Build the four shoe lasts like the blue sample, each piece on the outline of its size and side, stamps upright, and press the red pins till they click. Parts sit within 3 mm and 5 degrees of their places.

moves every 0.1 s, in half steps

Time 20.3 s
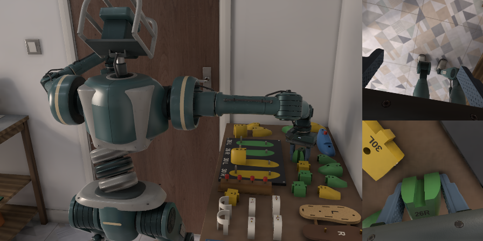C521 R614679580501600500421501562049e579596521 L415626668500600499598500479110e356597630

R500468500
R500436500
R498408500
R496394501500496500500e495500478 Le500500498
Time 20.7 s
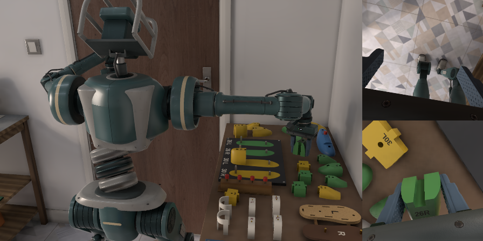C521 R614667580501600500421501562049e578595517 L415626668500600499598500479110e356597630

R489402504498488500500
R470432513498466500500
R448466524500444500500
R429488530500426500500
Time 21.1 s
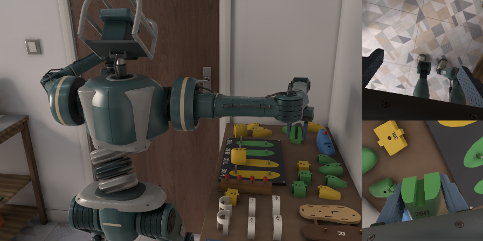C521 R608652583501600500409501542049e578595515 L415626668500600499598500479110e356597630

R421496533500416500500
R417500534500412502500
R415502535500410502500
R415500535500410502500
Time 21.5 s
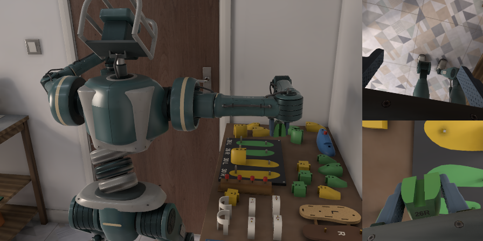C521 R591652590501600500402501481049e578595517 L415626668500600499598500479110e356597630

R417500534500410500500
R417500534500412500500
R417500534500412500500
R419500534498414500500e507502543
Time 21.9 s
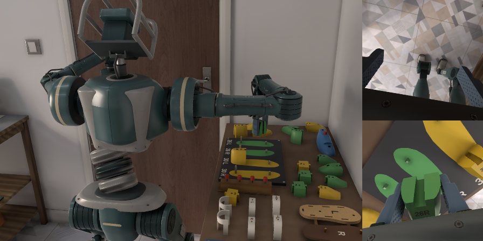C521 R574652598501600500433501426049e580596523 L415626668500600499598500479110e356597630

R421504533498416500500e508500547
R438518526500434502500e505500540
R459534517500456502500e504504528 Le500508502
R479550509500476502500
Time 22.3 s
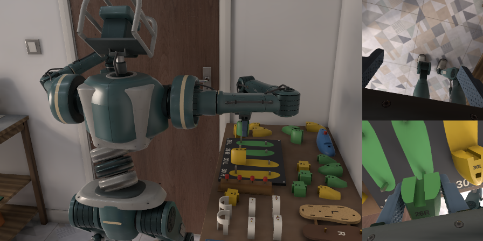C521 R561656603500600500476500403049e581596532 L415626668500600499598500479110e356597630

R493556504
R498546500
R500526500
R500510500
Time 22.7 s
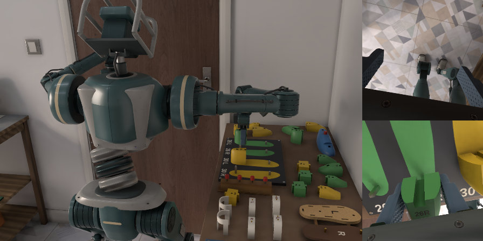C521 R560665604500600500479500402049e581598534 L415626668500600499598500479110e356598630

hold
R500500500
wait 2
R502504500500496498500
R504510499
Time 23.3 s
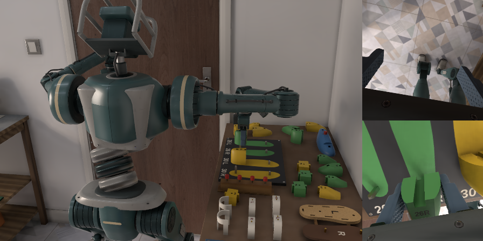C521 R560666604500600500480500402049e581598534 L415626668500600499598500479110e356598630

R504516499500496500500
R502518500
R500522500
R498528500
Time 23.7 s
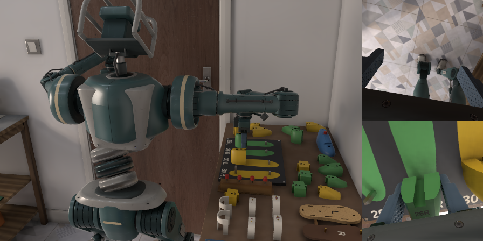C521 R561669603500600500482500402049e581599534 L415626668500600499598500479110e356598630

R498530500
R500528500
R500522500
R500516500
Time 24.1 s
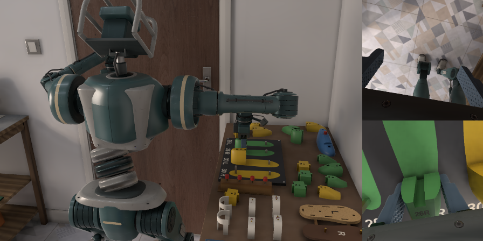C521 R560675603500600500482500402049e581600535 L415626668500600499598500479110e356598630

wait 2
R500502500
hold
R500502500500500500510
hold
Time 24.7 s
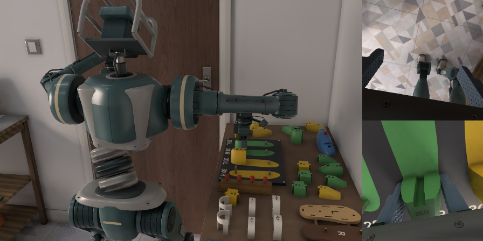C521 R560676603500600500482500402052e581600536 L415626668500600499598500479110e356598630

hold
hold
hold
hold
R500488500 L503502485500494500500e493492497
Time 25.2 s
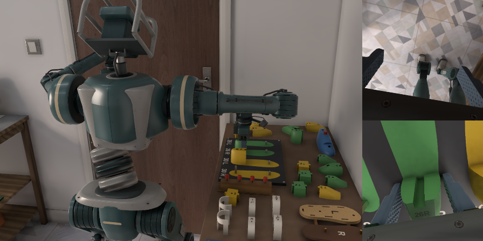C521 R560676603500600500482500402059e581600536 L415626668500600499598500479110e356598630

R500472500e501490496 L508504463500488500500e480482492
R500440500e500490498 L515506427500476500500e470466482
R500414498e501482485 L522510395500464498500e464462477
R503402493 L529514367500454498500e471480482
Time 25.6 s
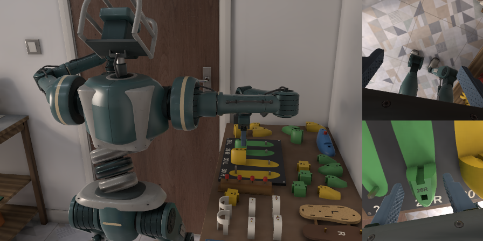C521 R560663603500600500482500402059e581598533 L419628651500600500600500499110e351592627

R510404488 L532514356500450498500e490492492
R526432468 L533514350498448500500e502492502
R544464446500502500500 L532512354498448500500
R555488431 L531512360498450500500
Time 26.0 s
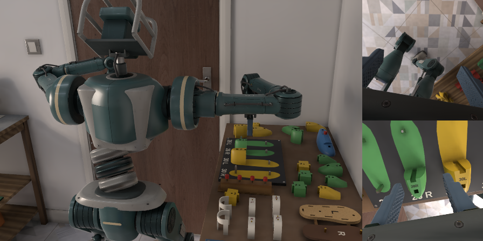C521 R567650595500600500481500402059e580595524 L425630621499600501594500535110e351590627

R553498431 L528512375498456498500
R539502451 L519510408498468498500
R522500471 L510506443498480498500
R508500490 L507502476
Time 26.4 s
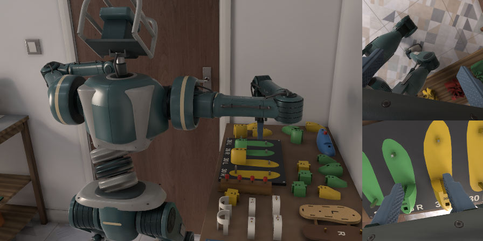C521 R573650586500600500481500402059e577594512 L428632604500600500584500554110e358587631

hold
L502500500500500500500
hold
hold
hold
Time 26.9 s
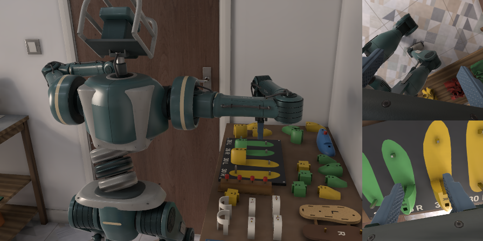C521 R573650586500600500481500402059e577594512 L429632604500600500584500554110e359587631

B506500500
B517500500
B530499501
B541499501
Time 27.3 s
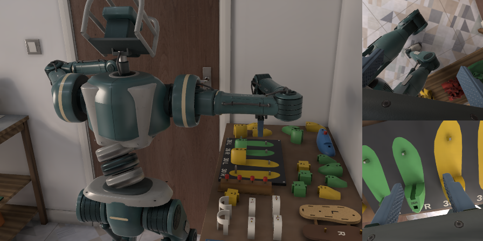C521 R575650594500600500481500402059e578594518 L431632612500600500584500554110e360587637

B550499501
B558499501
B565499501
B568499501
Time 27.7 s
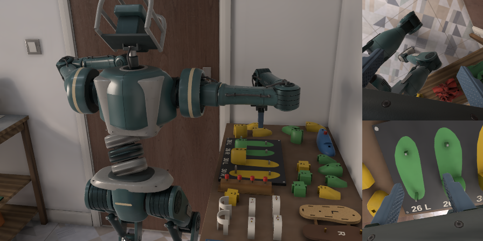C521 R581650619500600500481500402059e584594541 L436632636500600500584500554110e365587660

B568498501
B566498501
B562499501
B556499501
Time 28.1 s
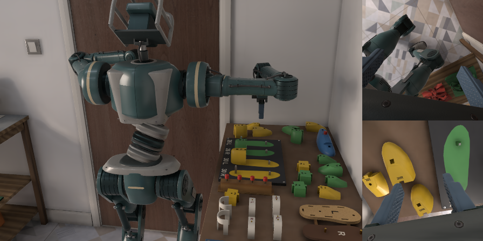C521 R587650646500600500482500402059e590594569 L442632663500600500584500554110e372587686

L498500498 B548499501
B537499501
B527500501
B514500500
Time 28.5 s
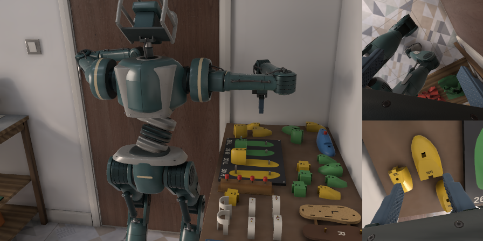C521 R590650661500600500482500402059e594594586 L445632677500600500584500554110e375587703

hold
hold
hold
hold
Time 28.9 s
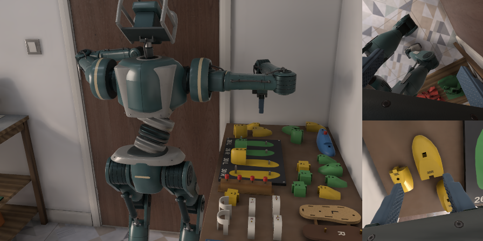C521 R590650660500600500482500402059e594594586 L445632677500600500584500554110e375587703

hold
hold
R508500500
R521502502500500500516
R552502505502500500500
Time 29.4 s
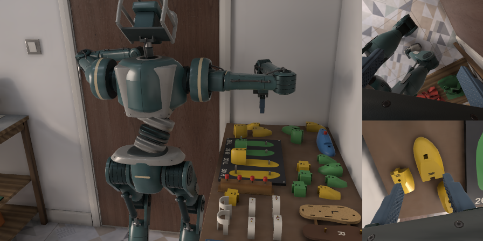C521 R592650660500600500482500402060e594594586 L445632677500600500584500554110e375587704

R582504509504500499500
R605504512506502499500
R619504513506502499500
R624504514506502499500
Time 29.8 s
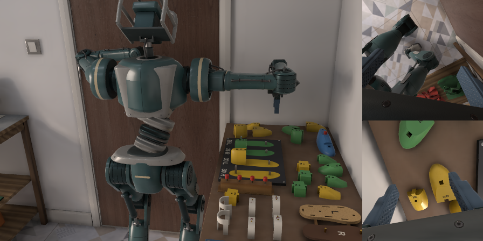C521 R613651662500600503481503402075e595594589 L445632677500600500584500554110e375587704

R626506516508500498500
R626512516508500498500
R624520514505502497500
R613532512505502497500
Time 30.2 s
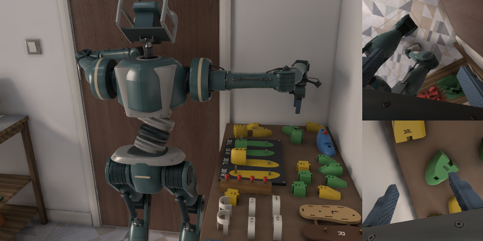C521 R639654665501600508480508402075e597595599 L445632677500600500584500554110e375587704

R597542512505500497500
R567536508503500497500
R536524505
R513510503
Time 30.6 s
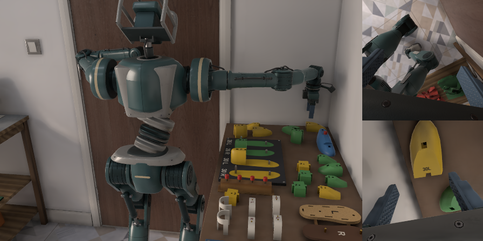C521 R653660666502599510480510403075e598598610 L445632677500600500584500554110e375587704

R504504501
hold
hold
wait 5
R501512496
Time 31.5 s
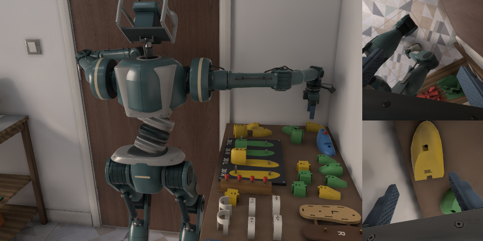C521 R654661666502599510480510403075e598598611 L445632677500600500584500554110e375587704

R502522491500502502500
R503528493
R500528498
R500536500
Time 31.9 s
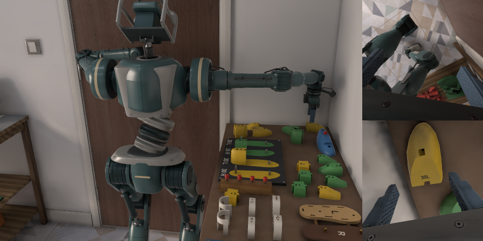C521 R654666665502599510479510403075e598599611 L445632677500600500584500554110e375587704

R500544500
R500548500e501506516
R500544500
R498532502
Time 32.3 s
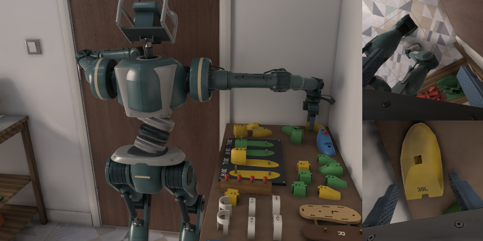C521 R654675665502599510479510403075e598601614 L445632677500600500584500554110e375587704

R498524498
hold
R500502500
hold
R500500500500500500472
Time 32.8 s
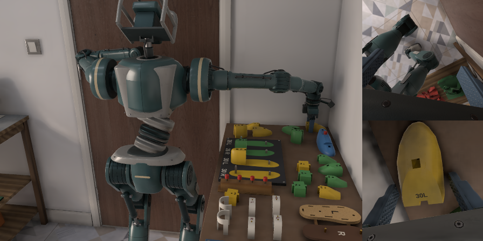C521 R654678665502599510479510403075e598602615 L445632677500600500584500554110e375587704

hold
hold
hold
hold
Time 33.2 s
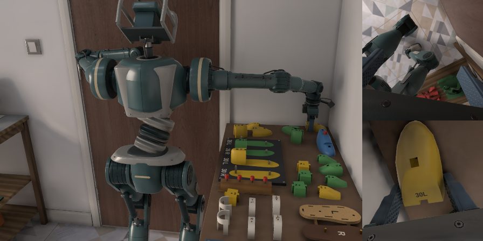C521 R654678665502599510479510403060e598602615 L445632677500600500584500554110e375587704

hold
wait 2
R502488500
R502468500
R500432500
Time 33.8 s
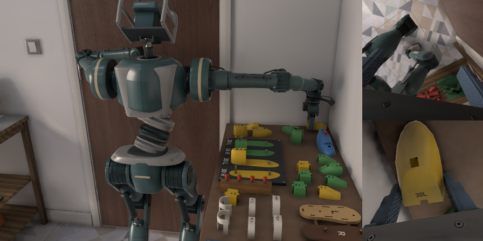C521 R654674665502599510479510403060e598601614 L445632677500600500584500554110e375587704

R500402500
R496386499500498500500
R485390497500496500500
R457418489500492500500
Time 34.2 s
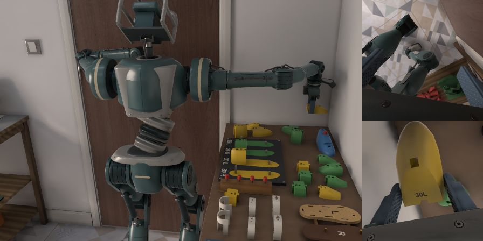C521 R652652665502599510481511402060e598596608 L445632677500600500584500554110e375587704

R429450483500486500500
R411476478500484500500
R412492480500484502500
R433502486498488502500
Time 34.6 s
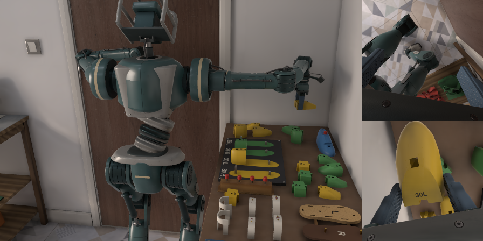C521 R635647661501599511491511401060e596595593 L445632677500600500584500554110e375587704

R461502492498492502500
R483502497
hold
hold
R500500500
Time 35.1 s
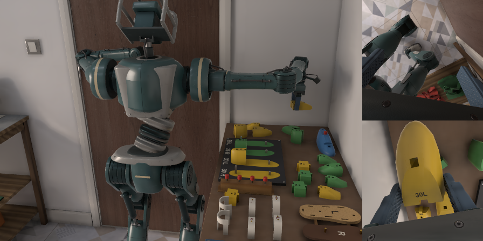C521 R631647660500600510493510401060e595594590 L445632677500600500584500554110e375587704

B499500499
B493503491
B482509476
B469517458
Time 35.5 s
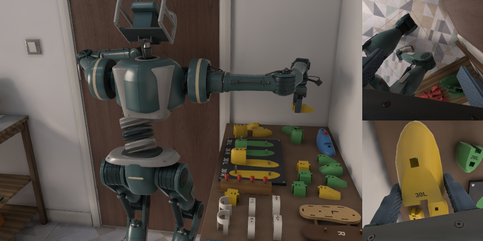C521 R630648649500600509489509401060e593594584 L445632674500600500586500551110e376587703

B459522444
B453526435
B452527431
B453527432
